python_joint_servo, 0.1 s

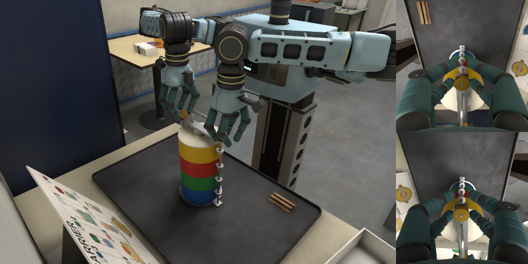R joints 104 20 -87 89 -77 98 72, 458 -25 257, 0 0 -100, -100 2 0, 19, tips 19 -18 131, 19 17 131, -19 19 131, -19 -21 132. L joints 119 41 -105 101 -68 90 56, 460 156 256, -1 0 -100, 100 -2 -1, 13, tips 19 15 131, 19 -13 130, -19 -20 132, -19 20 131. Torso joints 673. Base. Camera 891 512 629, -57 -61 -55, -73 69 0
right.servo_j([1.820, 0.342, -1.512, 1.555, -1.342, 1.706, 1.257])
right.gripper.move(0.019)
right.move_thumb(0.019, -0.018, 0.131)
right.move_index(0.019, 0.017, 0.131)
right.move_middle(-0.019, 0.019, 0.131)
right.move_ring(-0.019, -0.021, 0.132)
left.servo_j([2.083, 0.716, -1.840, 1.758, -1.180, 1.579, 0.969])
left.gripper.move(0.013)
left.move_thumb(0.019, 0.015, 0.131)
left.move_index(0.019, -0.013, 0.130)
left.move_middle(-0.019, -0.020, 0.132)
left.move_ring(-0.019, 0.020, 0.131)
torso.move(0.673)
base.move(0.000, 0.000, 0.000)

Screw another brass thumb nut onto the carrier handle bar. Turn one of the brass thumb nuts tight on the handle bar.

right.servo_j([1.863, 0.339, -1.555, 1.586, -1.292, 1.678, 2.002])
right.gripper.move(0.020)
right.move_index(0.019, 0.018, 0.131)
right.move_middle(-0.019, 0.018, 0.131)
right.move_ring(-0.019, -0.016, 0.131)
left.servo_j([2.018, 0.688, -1.773, 1.706, -1.226, 1.613, 0.252])
left.gripper.move(0.019)
left.move_thumb(0.019, 0.018, 0.132)
left.move_index(0.019, -0.018, 0.131)
left.move_middle(-0.019, -0.018, 0.131)
left.move_ring(-0.019, 0.018, 0.131)
